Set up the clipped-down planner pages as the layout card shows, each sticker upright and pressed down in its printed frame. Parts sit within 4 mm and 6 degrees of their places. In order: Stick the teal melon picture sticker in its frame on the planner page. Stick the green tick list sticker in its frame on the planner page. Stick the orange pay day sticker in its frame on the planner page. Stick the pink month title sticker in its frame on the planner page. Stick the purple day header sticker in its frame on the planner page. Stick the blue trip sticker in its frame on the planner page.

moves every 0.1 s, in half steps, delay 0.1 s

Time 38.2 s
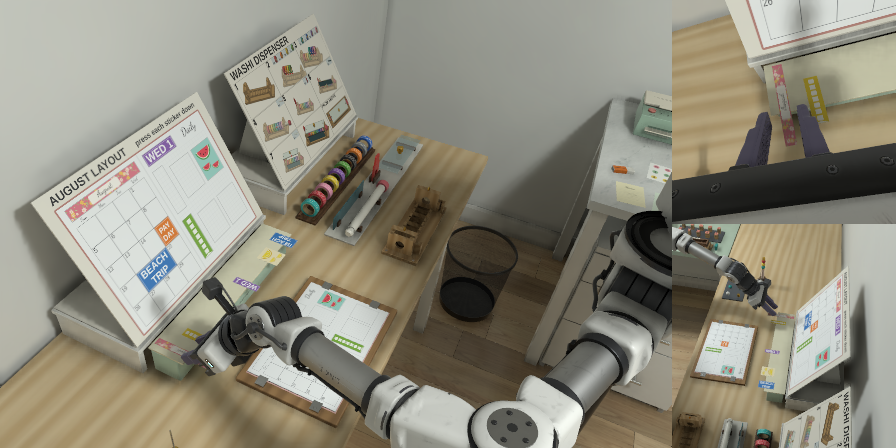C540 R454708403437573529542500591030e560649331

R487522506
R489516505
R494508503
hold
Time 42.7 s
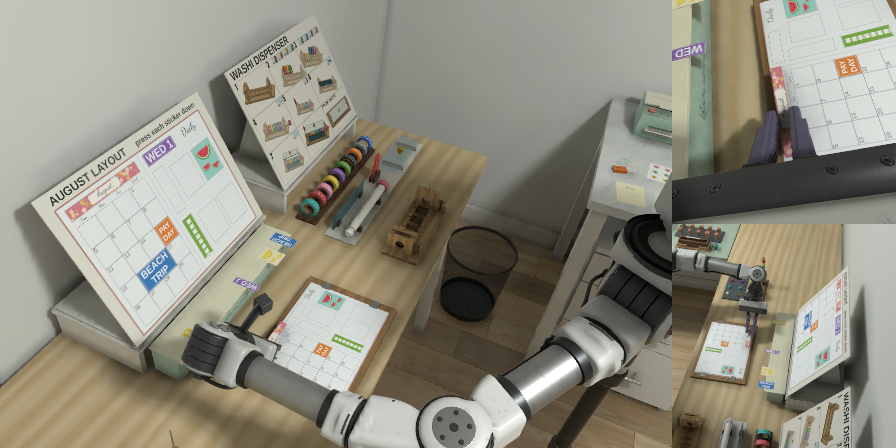C540 R484719416528573562591499459014e551670346

R500500500
hold
hold
R502508500
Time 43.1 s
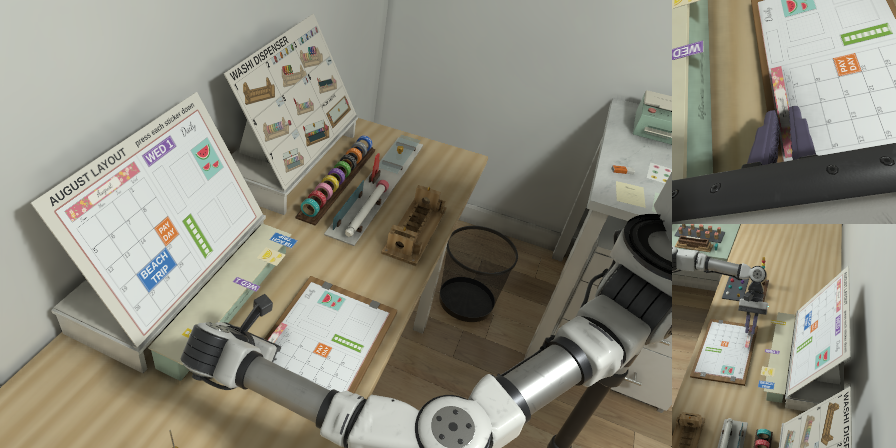C540 R484719416529573562591499458014e551670346

R502516500502500502500
R502518500
R500514500500500500515
R500508500500500500506
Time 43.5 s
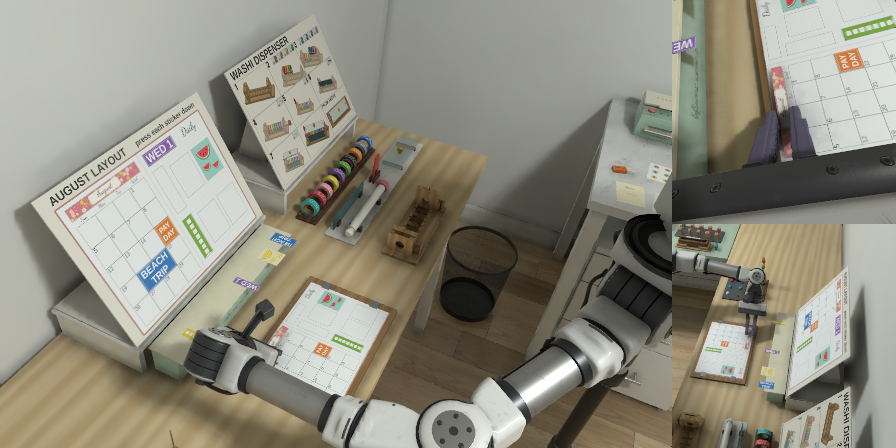C540 R485722416528573562591501458014e551672346

hold
hold
hold
hold
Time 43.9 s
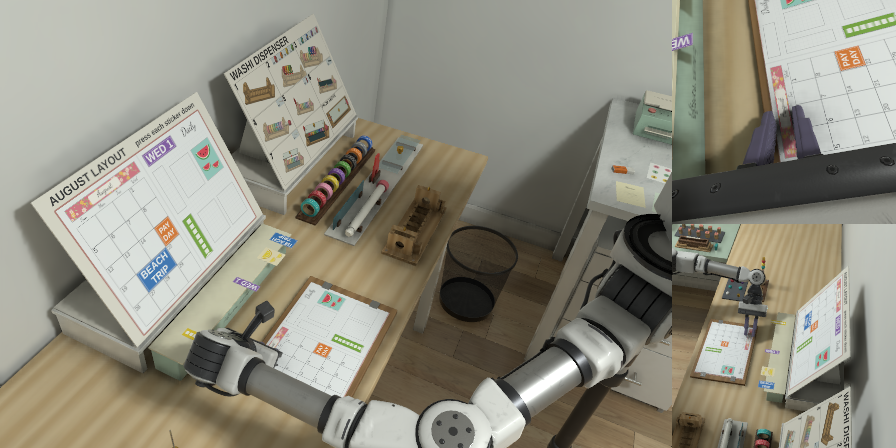C540 R485723416528573562591501458020e551672346

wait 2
R500492500
R502486502500500500492
R508488517
R514494530
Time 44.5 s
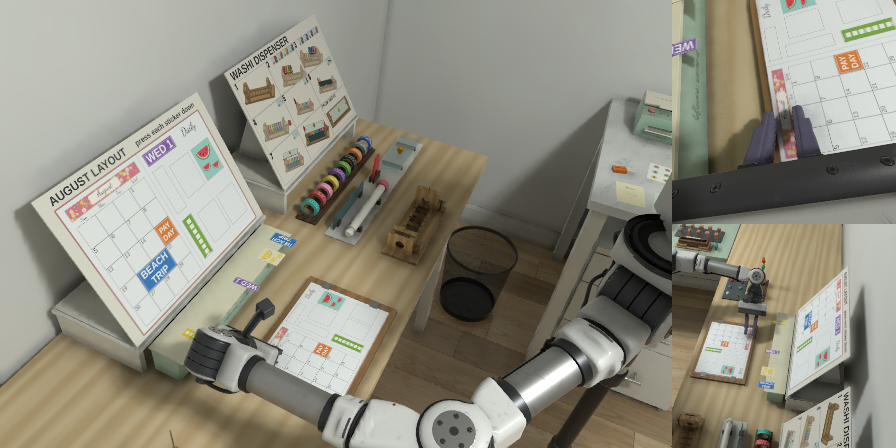C540 R485721417528573562591501458020e551671346

R511500526
hold
hold
R500500500500500500488
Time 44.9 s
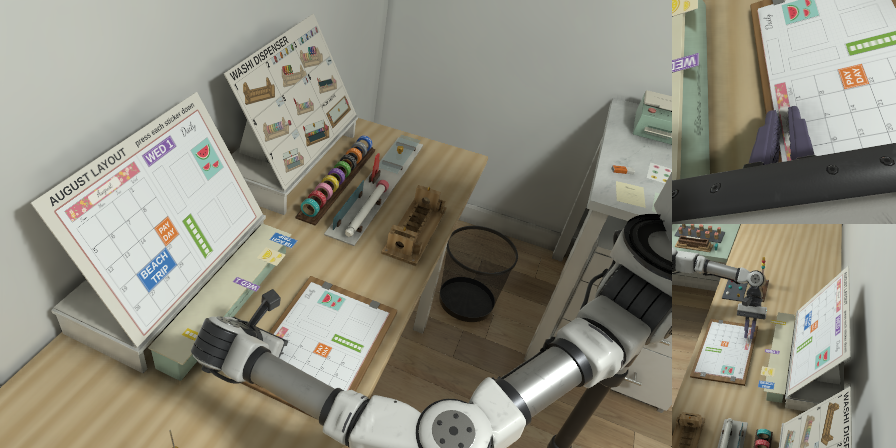C540 R487721421528573562591500458012e551672346

hold
hold
R500506500
R500512500
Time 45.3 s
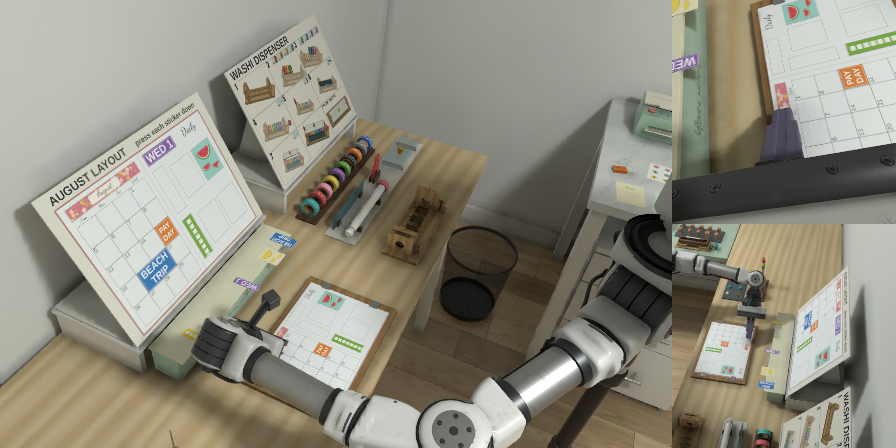C540 R487721421528573562591500458000e551672346

R500514500
R500512500
R500512500
hold
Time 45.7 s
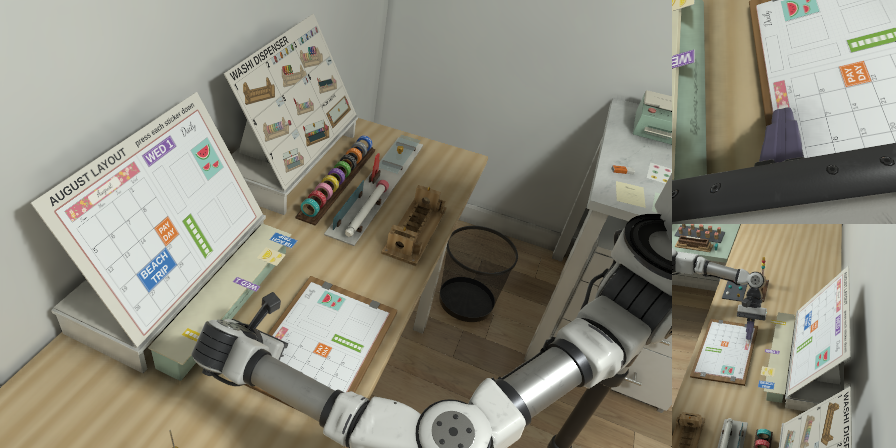C540 R487722421528573562591501458000e551672346

R500502498
R497494492
R484492466
R473494444
R479504457
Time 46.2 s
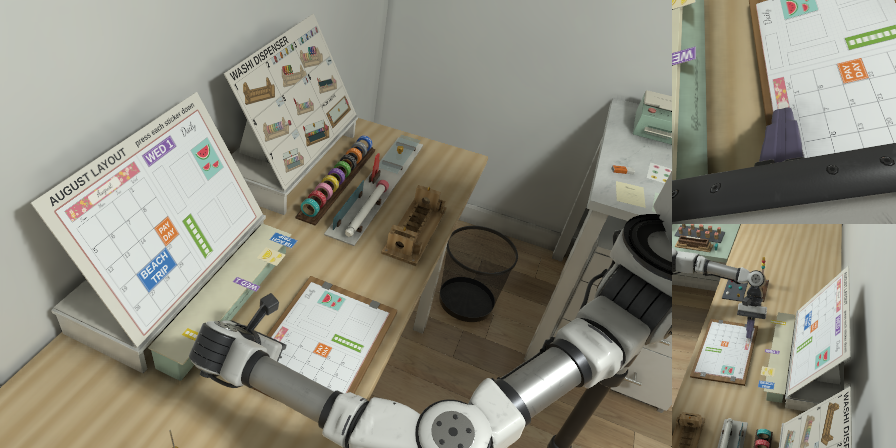C540 R485722418528573562591501458000e551672346

R492512485
R500514500
R500510500
R500510500
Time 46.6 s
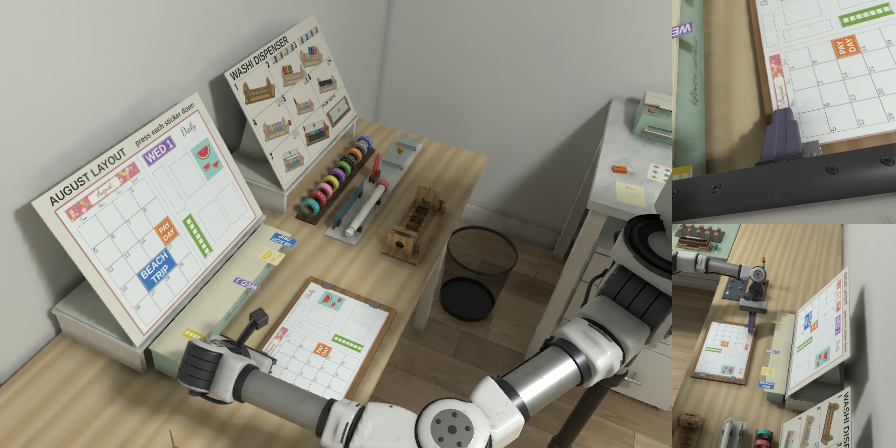C540 R483723413528573562591501458000e551672347

R502508500
R502500502
R505492509
R518490535e501490496
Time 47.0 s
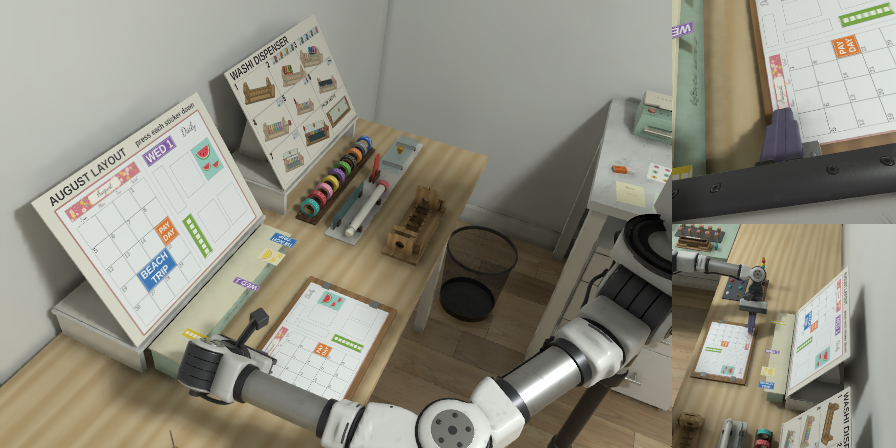C540 R483723413528573562591501458000e551672347

R529492560
R535498575
R535502573
R522506545
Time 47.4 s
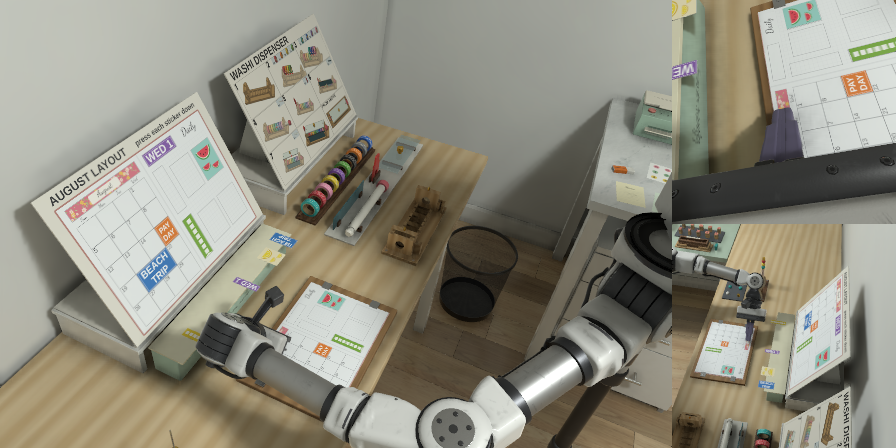C540 R489721425528573562591500458000e551671346

R508510517
R500512502
R500512500
hold
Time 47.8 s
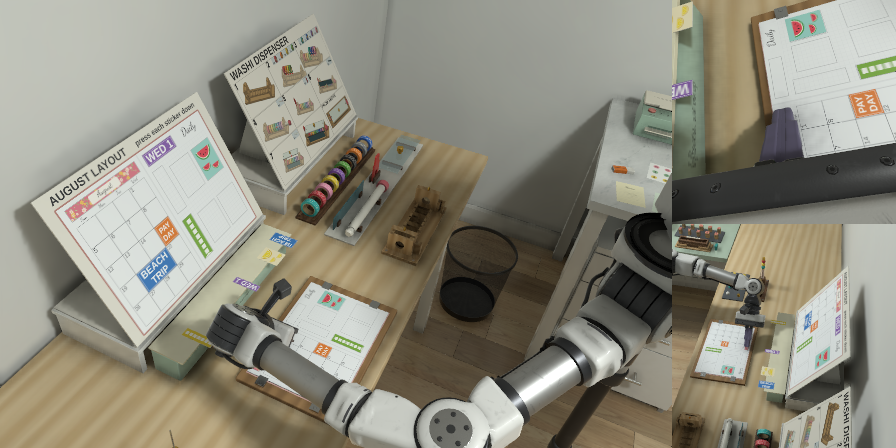C540 R490723429528573562591501458000e551672347

hold
hold
R500502500498492500532
R500494502498484500500
R500482502500476500500
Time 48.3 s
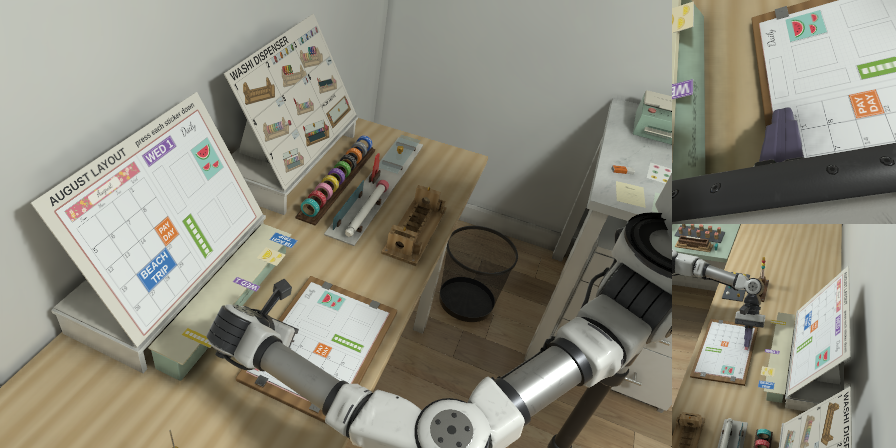C540 R490723429527573563592501460000e552673346

R498474504500470500500
R498472504500464500500
R497472506500462500500
R495470507500462500500
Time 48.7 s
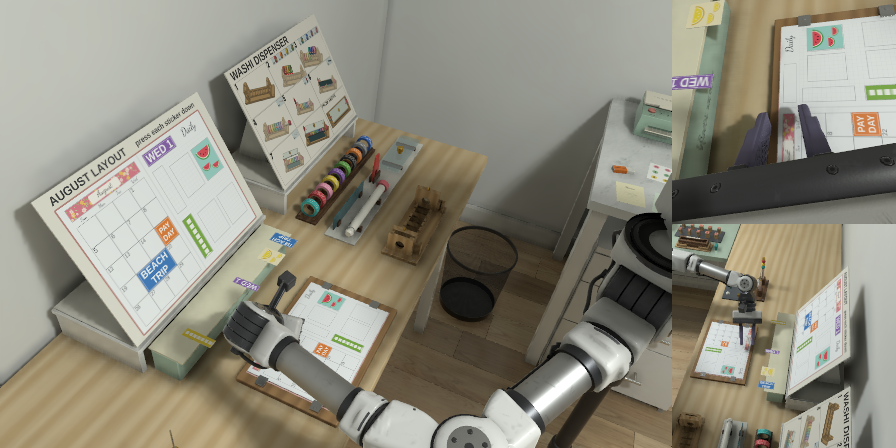C540 R490718430513573567598500480032e556671340

R495472509500464500500
R493474511500464500500
R490476513500462500500
R490476515500462500500
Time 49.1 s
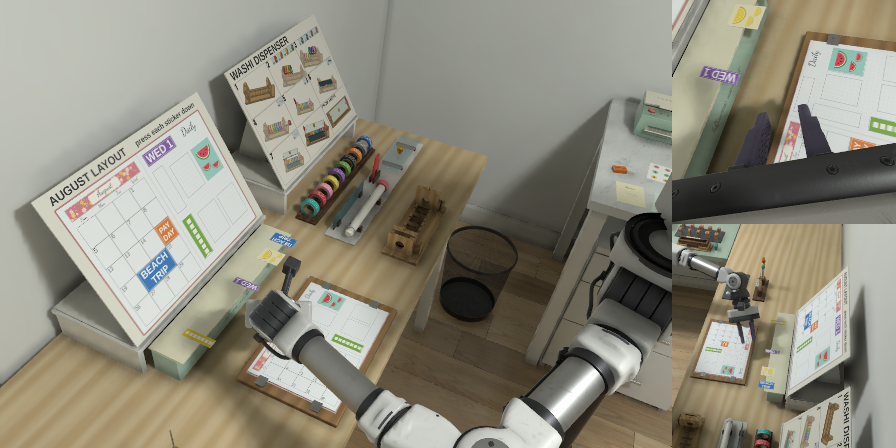C540 R489712432495574568600500508032e560666334

R490478517500462500500
R488480519500462500500
R485484520500462500500
R485488520500462500500
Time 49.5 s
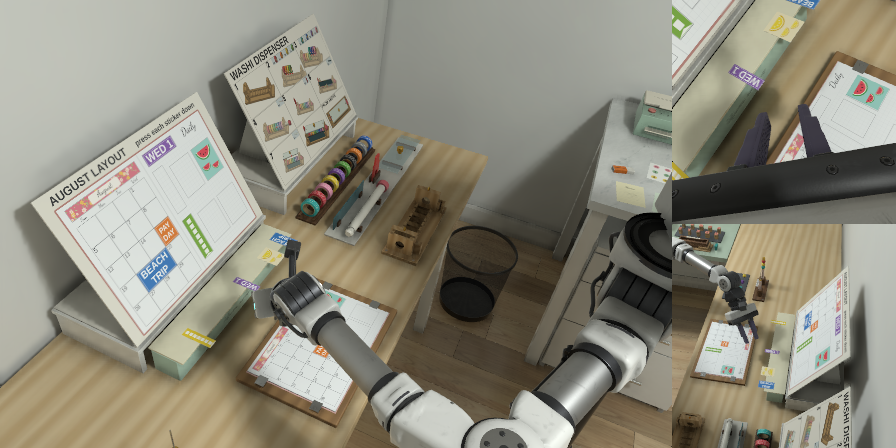C540 R486708436476574563594500535032e560657332

R485490522500464500500
R483494522502464500500
R479498521500462500500
R479500521500462500500
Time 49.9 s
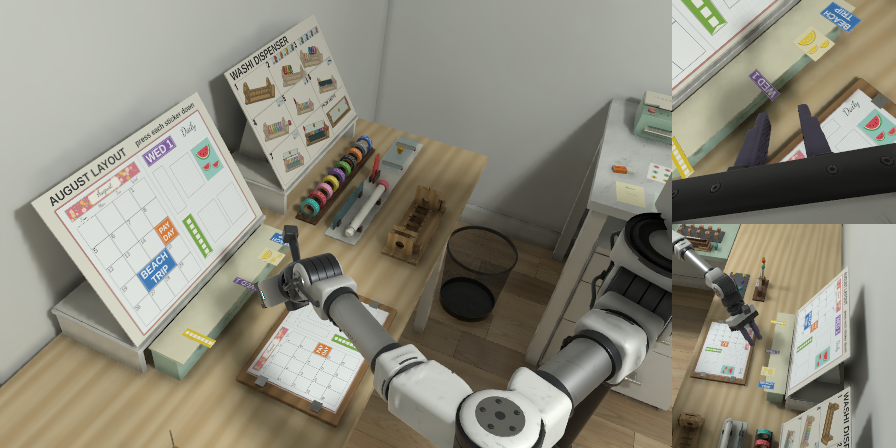C540 R483706440460574555581500559032e557648335

R477502519500462500500
R478506517500462500500
R478508515500462500500
R480508514500466500500e475512535
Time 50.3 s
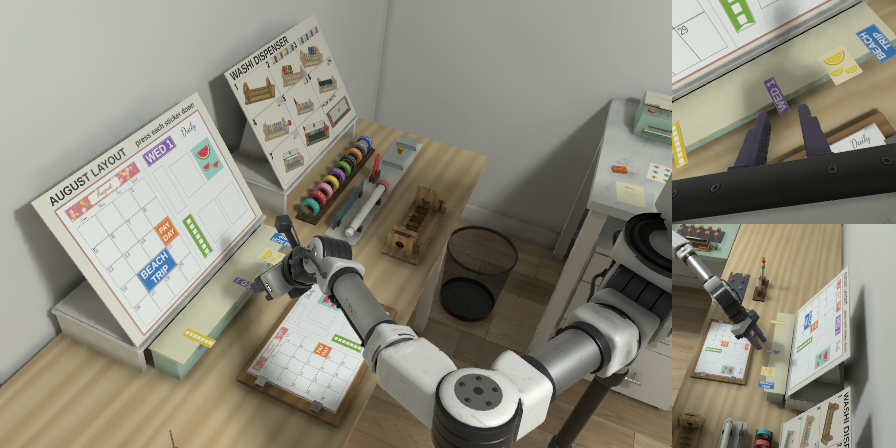C540 R478706444447574542562500578032e551648342

R483506510500470500500e478508529
R487504506500478502500e485506522
R491504505500486500500
R496502503500494500500
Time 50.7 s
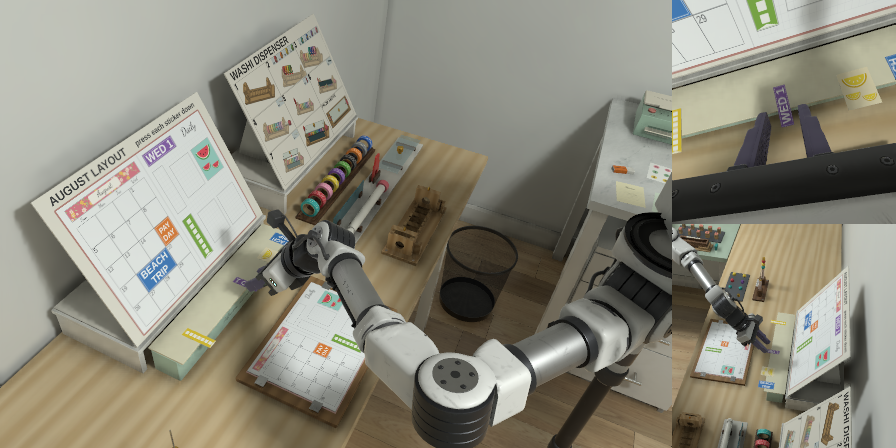C540 R475708446439574529544500590032e547650348

hold
hold
hold
R492510501
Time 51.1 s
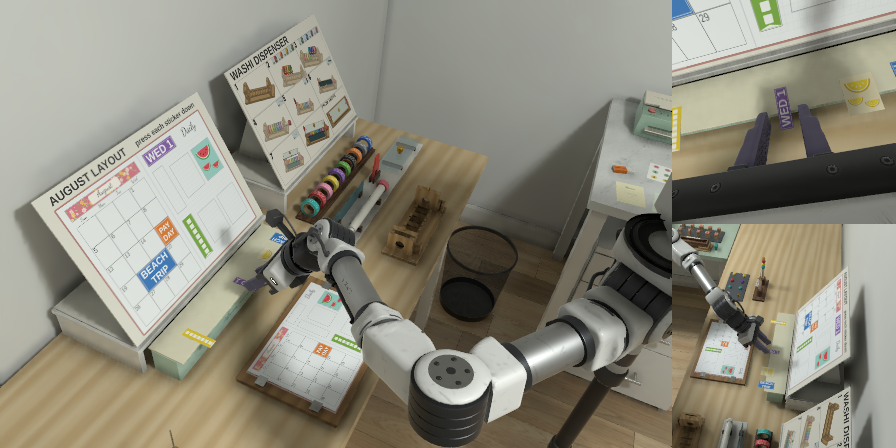C540 R474708447439574528541500591032e546651349

R485518504
R485520506
R489516507
hold
